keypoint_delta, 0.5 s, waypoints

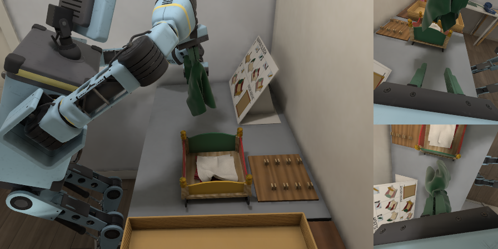R 2 411 948, 13 99 0, -90 12 -41, 2. L 1 594 1101, -1 53 -85, -100 0 2, 44. Base. Camera 1527, -4 58 81, 100 7 0

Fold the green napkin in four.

R488500516507499494495501505 L505521488503453477494453477 B500500500
